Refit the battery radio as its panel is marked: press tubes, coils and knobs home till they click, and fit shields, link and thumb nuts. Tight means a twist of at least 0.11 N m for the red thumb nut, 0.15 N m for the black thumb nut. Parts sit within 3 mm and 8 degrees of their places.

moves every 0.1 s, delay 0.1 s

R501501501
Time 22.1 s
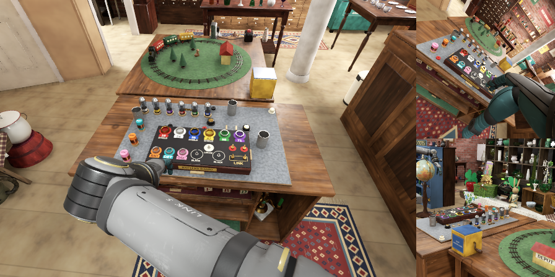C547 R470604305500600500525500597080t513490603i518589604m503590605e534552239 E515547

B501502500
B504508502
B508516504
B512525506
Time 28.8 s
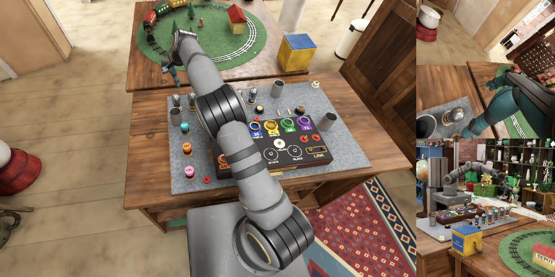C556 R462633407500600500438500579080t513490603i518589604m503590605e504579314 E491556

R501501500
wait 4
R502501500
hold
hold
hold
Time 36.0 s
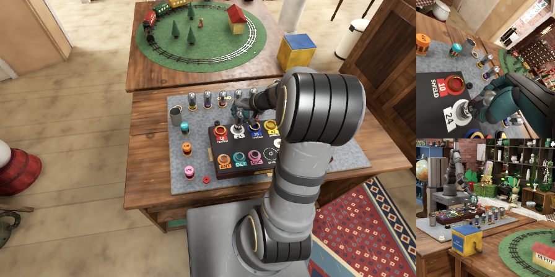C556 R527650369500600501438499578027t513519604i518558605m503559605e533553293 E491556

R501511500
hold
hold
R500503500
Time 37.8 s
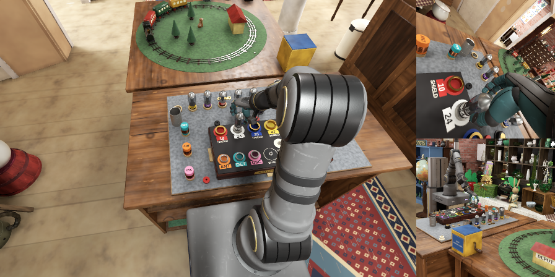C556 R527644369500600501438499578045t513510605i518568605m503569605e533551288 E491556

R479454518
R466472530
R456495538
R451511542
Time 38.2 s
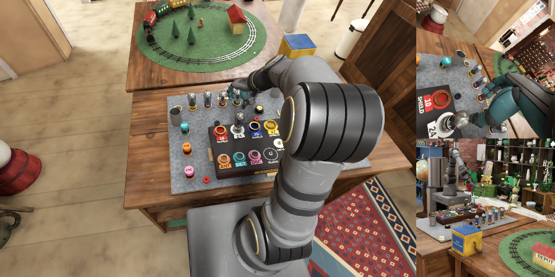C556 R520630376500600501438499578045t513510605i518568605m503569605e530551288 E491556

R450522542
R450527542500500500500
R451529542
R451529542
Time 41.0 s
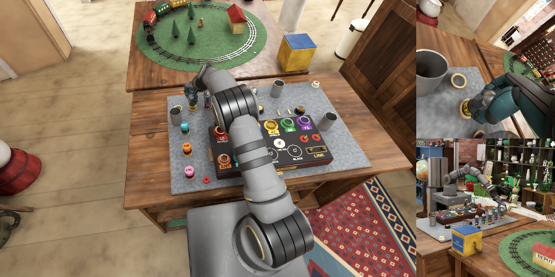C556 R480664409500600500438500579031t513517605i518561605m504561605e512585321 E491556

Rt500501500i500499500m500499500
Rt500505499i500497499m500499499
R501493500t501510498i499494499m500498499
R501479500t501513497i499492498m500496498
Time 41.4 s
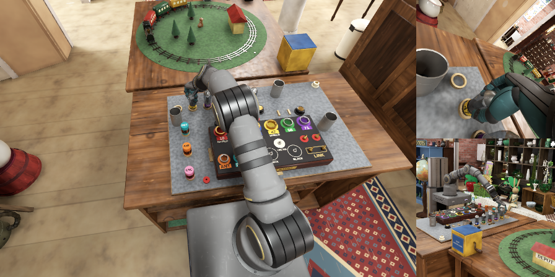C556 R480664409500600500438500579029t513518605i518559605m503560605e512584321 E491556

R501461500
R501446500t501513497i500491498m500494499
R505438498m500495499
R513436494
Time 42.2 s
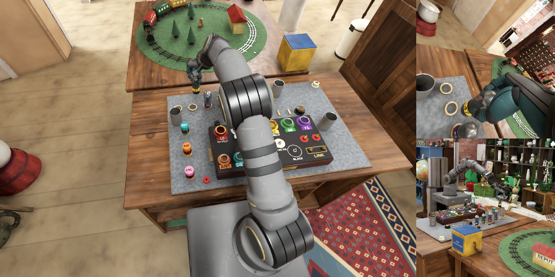C556 R489634405500600500439500579027t513519605i518559605m503559605e518567310 E491556

R562497474e524475478
R563507474e525480481
R562513474e524484484
R562516473e523487486
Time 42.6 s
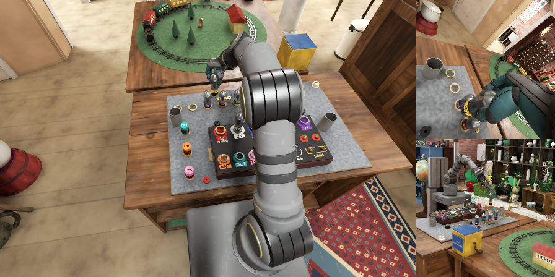C556 R509632397500600500438500579027t513519605i518559605m503559605e526560304 E491556

R562517473e522490488
R562517474500499500500e521493490
R562517474
R562517474
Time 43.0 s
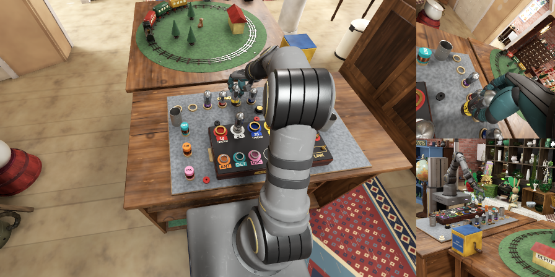C556 R529637388500600500438500579027t513519605i518559605m503559605e533557301 E491556

R562517474
R561517474
R558517475
R552515478
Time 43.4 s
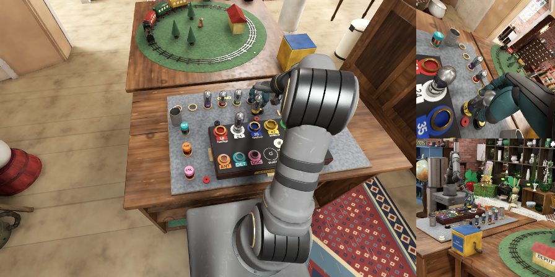C556 R549643380500600500438500578027t513519605i518559605m503559605e540558300 E491556

R540512483
hold
R510504496
hold
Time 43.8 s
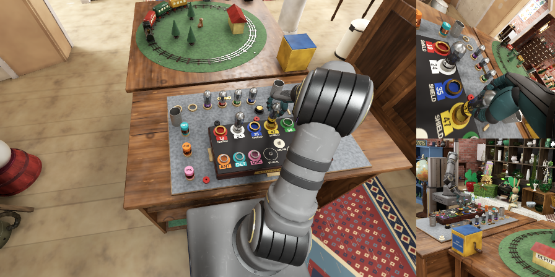C556 R561646374500600500438500578027t513519605i518559605m503559605e543559301 E491556

hold
R500501500t500513497
hold
hold
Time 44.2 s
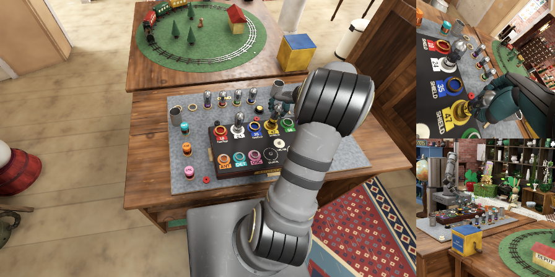C556 R562646374500600500438500578027t513519604i518559605m503559605e543559301 E491556

R499501500
hold
hold
R499501501
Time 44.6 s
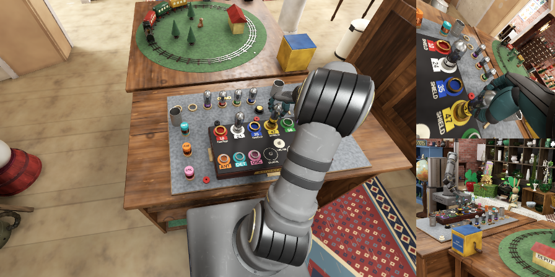C556 R561646374500600500438500578027t512519604i518559605m503559605e543559301 E491556

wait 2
R500504500
R501507500
R501512500500500499500
R501515500
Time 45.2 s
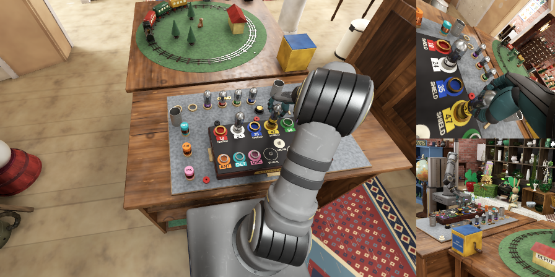C556 R562648374500600500438500578027t512519604i518559605m503559605e544559302 E491556

R500516500
R500514500
R500510500
hold
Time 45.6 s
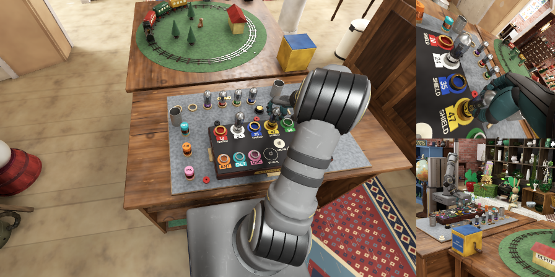C556 R561652374501600500438500578027t512519604i518559605m503559605e544560303 E491556

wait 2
Rt501506499i500496499m500497499
R500501500t501500500i500500501m500499500
Rt500499500i500501500m500501500
R500500500t500499500i500502500m500502500
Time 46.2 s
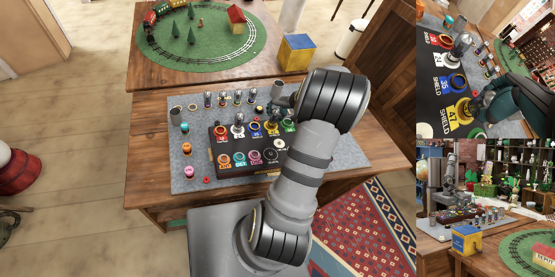C556 R561652374501600500438500578029t512518605i518559606m503559605e544560303 E491556

Rt500498500i500502500m500503500
R500499500t500498500i500503500m500503500
R501498500t500493500i500508500m500508500
R501494501
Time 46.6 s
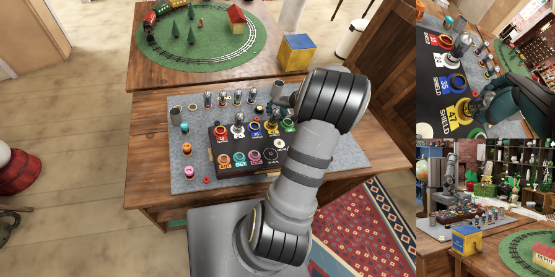C556 R561652374501600500438500578034t512516605i518562606m503563605e544560303 E491556

R501479501
R499461502
R496445506
R490440513
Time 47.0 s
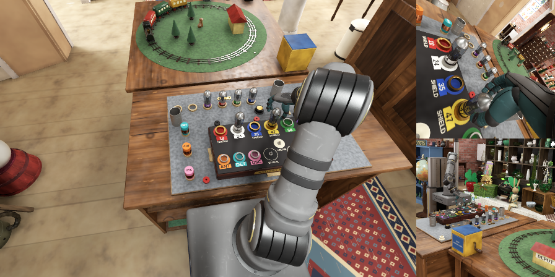C556 R561643375501600500438500578046t512510605i518568606m503569605e542557299 E491556

R481454527
R471475541
R464501551500500501500
R462519554e490524536
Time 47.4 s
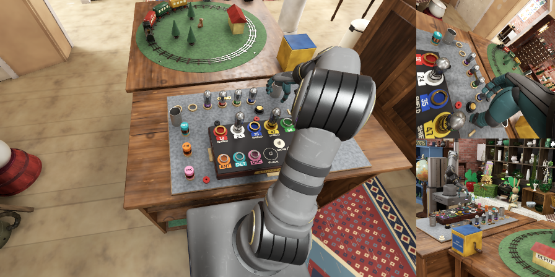C556 R555629384501600500438501578046t512510605i518568606m503569605e540558301 E491556

R462532553
R463538552
R464542551
R465542550
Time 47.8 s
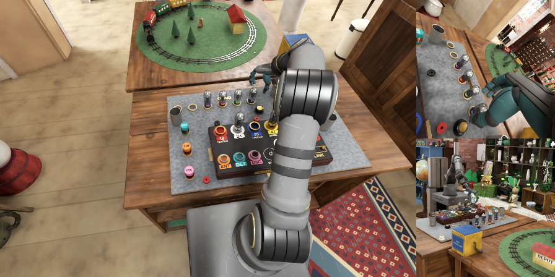C556 R543638401500600500438501578046t512510605i518568606m503569605e537569314 E491556

R468539544
R474533537
R483523524
hold
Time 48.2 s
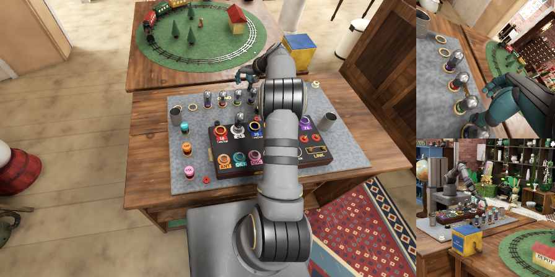C556 R533650415500600500438501578046t512510605i518568606m503569605e535583324 E491556

hold
hold
hold
hold
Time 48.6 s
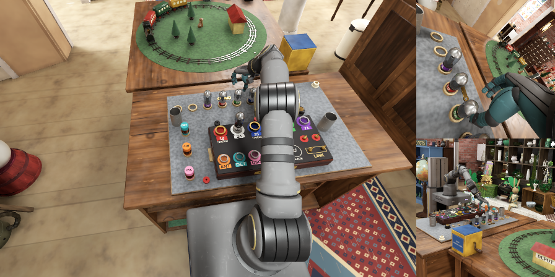C556 R532652417500600500438500578046t512510605i518568606m503569605e535584325 E491556

hold
hold
R501501500
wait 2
R501511500
R501522500499501500500
R501532500
R501534500t500504500i500497500m500497500
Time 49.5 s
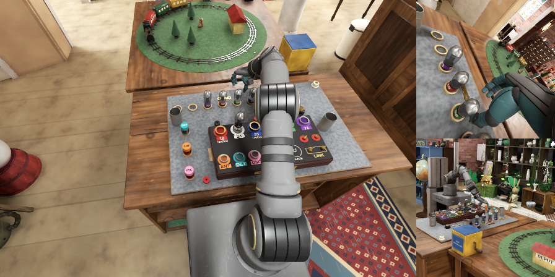C556 R532655417500600500438500579046t512510605i518568606m503569605e535586326 E491556

R500531500t500506500i500495500m500495500
R500524500t500506500m500495500
R500515500t500505500i500494500m500495500
Rt500504500i500494500m500495500
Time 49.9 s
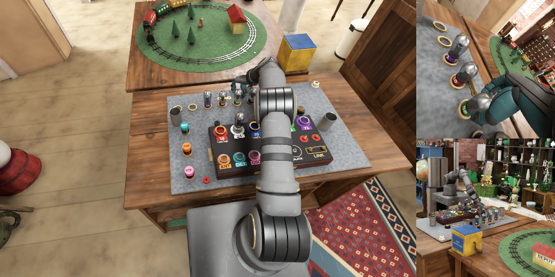C556 R532665417500600499438501579036t512515605i518564606m503564605e536590327 E491556

Rt500504500i500494500m500495500
Rt500504500i500494500m500495500
Rt500499500i500499500m500495500
Rt501502499i499497499m500499499
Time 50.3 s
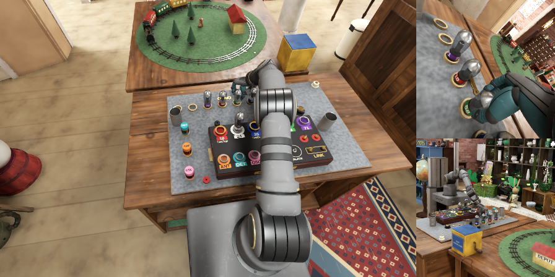C556 R532666417500600499439501579029t512517605i518559606m503559606e536591327 E491556

R502492499t501508498i499494498m501499499
R504475497t501514497i499492498m501498499
R511458491t501515497i500491498m500497499
R520449483m500496499
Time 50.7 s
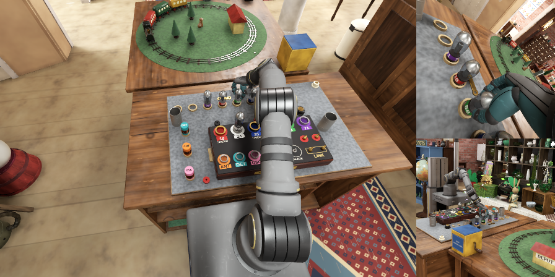C556 R533662416500600500438500579028t512518604i518558605m504559605e536587325 E491556

R532451473500499500500e506458477
R542460465e510460474
R548472459e513464473
R553484455500500501500e517469473
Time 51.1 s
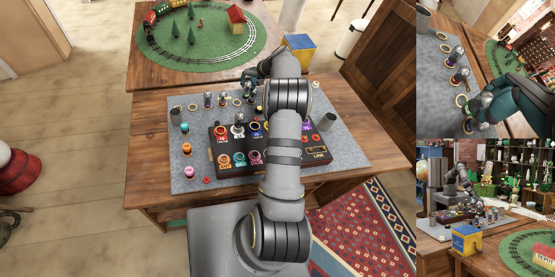C556 R543646408500600500438500578027t512518604i518558605m503559605e539574318 E491556

R555493453
R556499452
R556502452
R556504452
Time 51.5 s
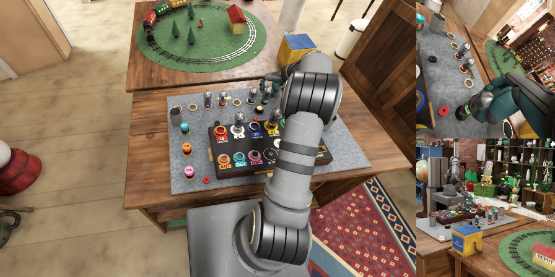C556 R561643393499600501438499579027t512518604i518558605m503559605e545566310 E491556

R551507457
R542513464
R528514476
R515511487
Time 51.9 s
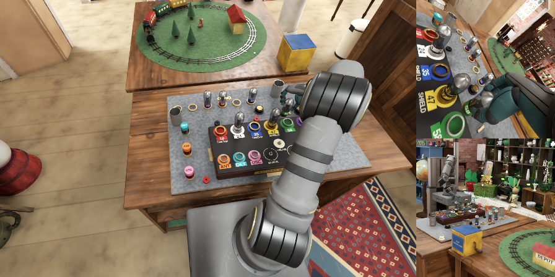C556 R577646379499600501438499579027t512518604i518558605m503559605e551565307 E491556

hold
hold
hold
R500501500
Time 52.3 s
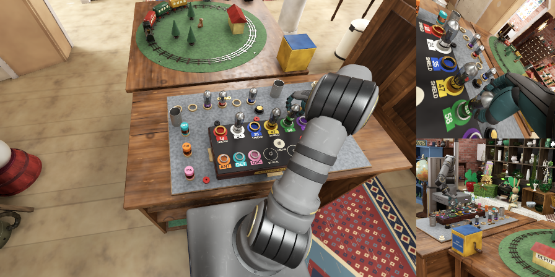C556 R579647377499600500438500579027t512518604i518558605m503559605e552565307 E491556

hold
hold
hold
R499501500
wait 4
R500504501500499499500
R500508501
R500512501
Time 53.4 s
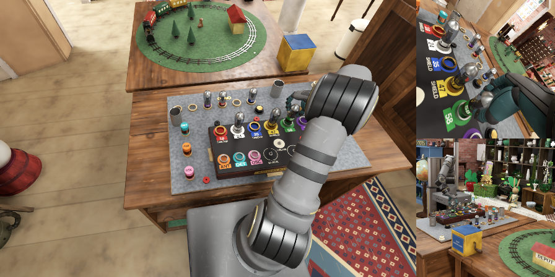C556 R579648377500600500438500578027t512518604i518558605m503559605e552566307 E491556

R500515501500500499500
R501515500
R501514500
R500510500
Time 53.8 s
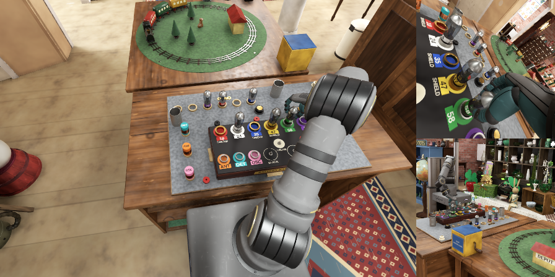C556 R579652377501600500437500578027t512518604i518558605m503559605e553567308 E491556

hold
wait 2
Rt501506499i500495499m500498499
R500501500t501500500i500500501m500499500
Rt500499500i500501500m500501500
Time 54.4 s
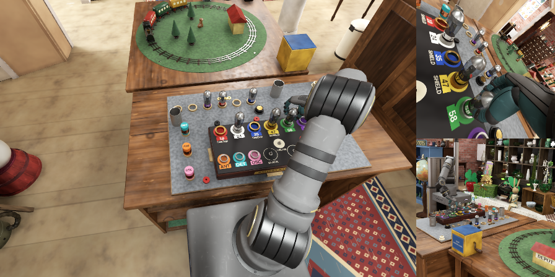C556 R579653377501600500437500578030t512517604i518559606m503559605e553567308 E491556

R500500500t500499500i500502500m500502500
Rt500498500i500502499m500503500
R500499500t500497500i500503500m500503500
R500498500t500493500i500509500m500508500
R500495500t500495500
R500480500i499505500
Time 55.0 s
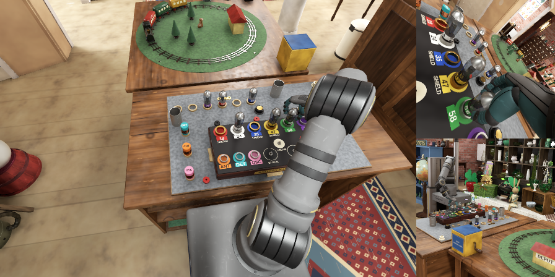C556 R579653377501600500437500578040t512512604i519565606m503565605e553567308 E491556

R500464502
R496451506
R491450514
R480468527
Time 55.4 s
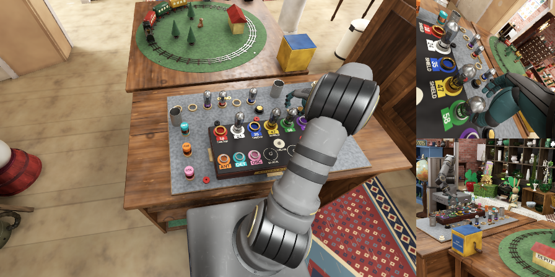C556 R578641378501600500437500578045t512511604i518568606m503569605e550563305 E491556

R472491540
R465512548e490520526
R463522552500501501500
R463526552
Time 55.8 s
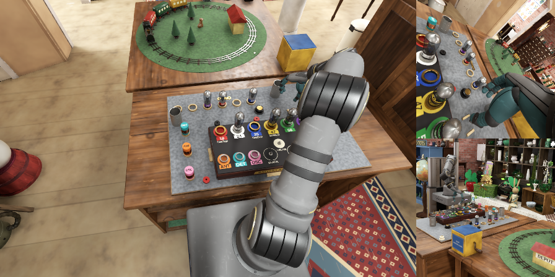C556 R570637390501600500437501578045t512511604i518568606m503569605e547568311 E491556

R463527552
R464528551
R464527550
R468525545
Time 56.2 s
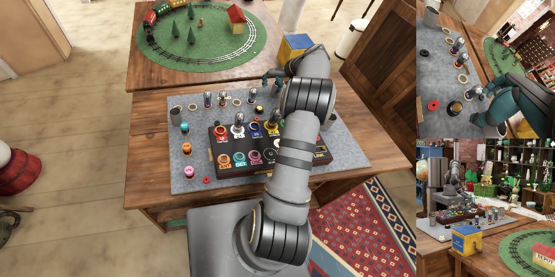C556 R558645407500600499438501578045t512511604i518568606m503569605e545581321 E491556

R473521539
R482515525
hold
R497504504
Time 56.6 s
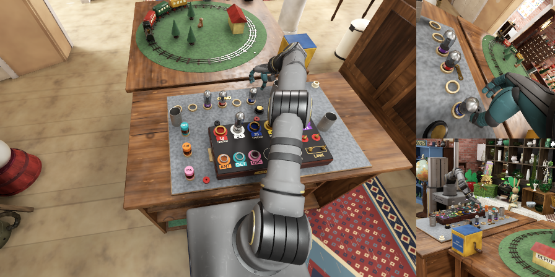C556 R549651419500600499438501578045t512511604i518568606m503569605e544593327 E491556

hold
hold
hold
R501511500
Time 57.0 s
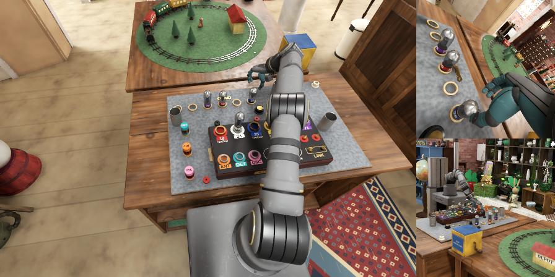C556 R549652419500600500438500579045t512511604i518568606m503569605e544594327 E491556

R501521500
R501531500
R501534500t500504500i500497500m500497500
R500531500t500506500i500495500m500495500
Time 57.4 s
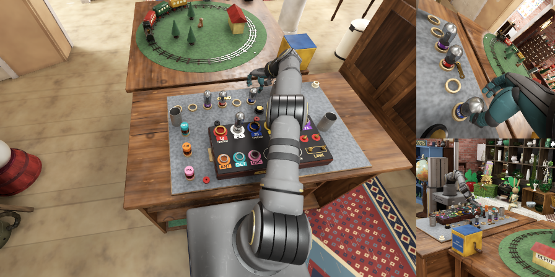C556 R549660419500600500438500579044t512511604i518568606m503568605e545597328 E491556

R500524500m500495500
R500515500t500505500i500494500m500495500
Rt500504500i500494500m500495500
Rt500504500i500493500m500495500
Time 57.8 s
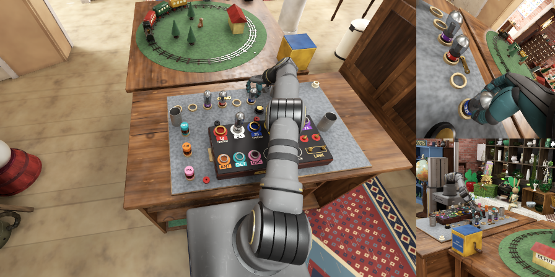C556 R549666419500600500438500579031t512517605i518561606m503562605e545600329 E491556

Rt500499500i500498500m500495500
Rm500495500
Rt501504500i500495499m500500499
R500493498t501511498i500492498m500500499
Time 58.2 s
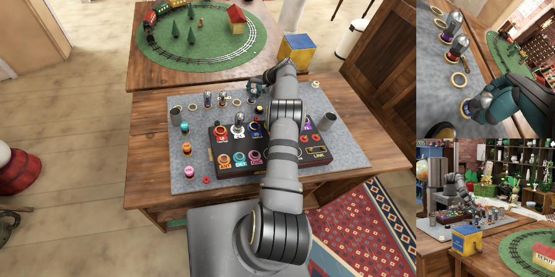C556 R549666420500600500438500579030t512516605i518559606m503558605e545600329 E491556

R499478495t501512498
R499463487m500498500
R497455473e488440480
R496457458t501509498i499492498e486430470
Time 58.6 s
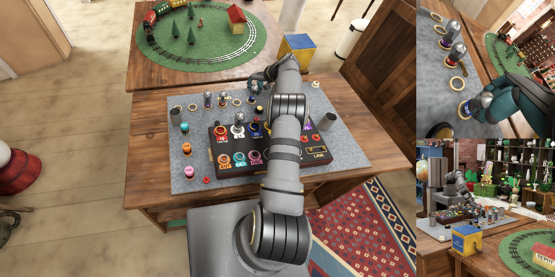C556 R549656416500600500438500579028t512518604i518558606m503559605e544589326 E491556

R495465446500500501500t501510498m500497499e486429461
R494476437t501511498i499491498e489435456
R494485433t501513498m500496499e491443452
R493491430t501513497i500490498
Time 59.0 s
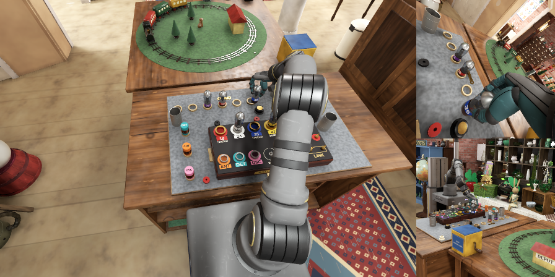C556 R547647398499600501438499579027t512518604i517558606m503558605e540568313 E491556

R493494430499499500500
R494500437
R495507448
R497511464
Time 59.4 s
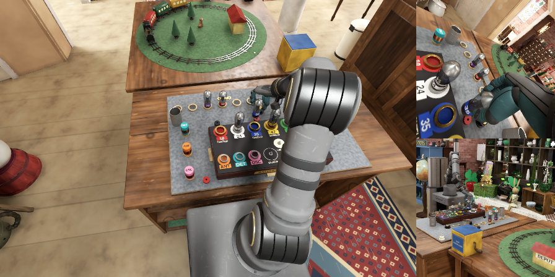C556 R545645377500600501438499578027t512518604i518558606m503558605e538556298 E491556

hold
hold
hold
R500502500
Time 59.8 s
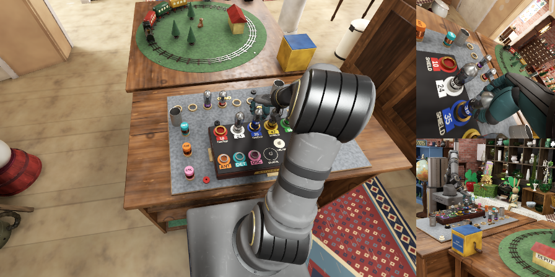C556 R544647372499600500438499578027t512518604i518558606m503558605e538555296 E491556

hold
R500502500
R501504500
R501508500500500499500
R501512500
R501515500
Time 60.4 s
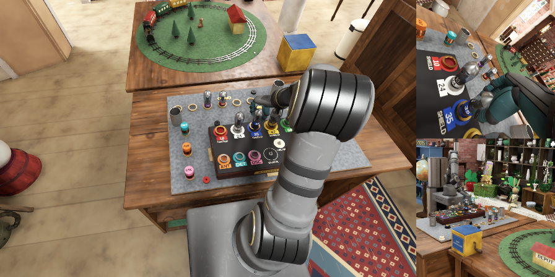C556 R544649372500600500438500578027t512518604i518558606m503558605e539555297 E491556

R500515500
R500514500
R500511500
hold
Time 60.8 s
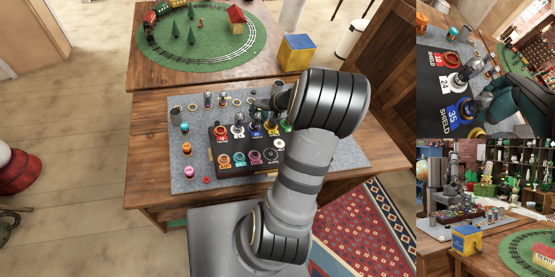C556 R544653372500600500438500578027t512518604i518558606m503558605e539556299 E491556

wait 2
R500502500t501509498i499493498m501497499
R500501500t500503500i500497500m500499500
Rt500499500i500501500m500501500
R500500500t500499500i500501500m500502500
Rt500499500i500502500m500502500
R500500500t500498500i500502500m500503500
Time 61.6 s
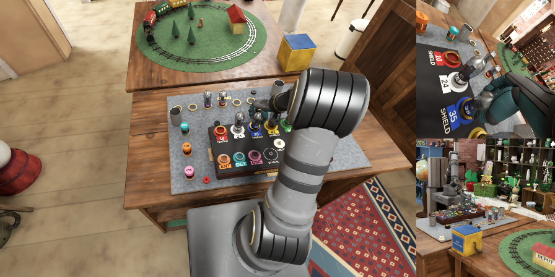C556 R544653372500600500438500578031t512516604i518560606m503560605e539556299 E491556

R501499500t501495500i500507500m500506500
R501495500t501493500i500509499m500508500
R501480500t501495500m500506500
R499464501
